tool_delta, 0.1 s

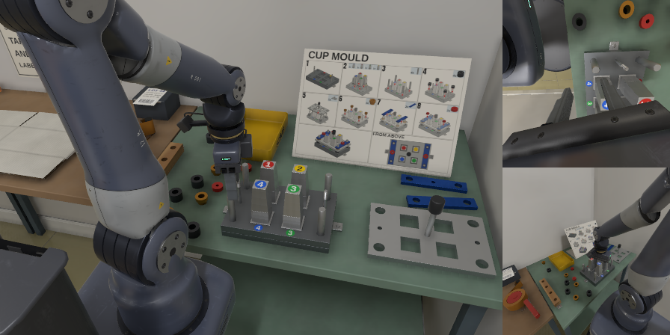R -65 525 633, 1 100 -1, 1 1 100, 49. Base. Camera 681, -3 61 80, 100 5 0

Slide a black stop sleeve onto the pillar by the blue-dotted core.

R552508522500501500500
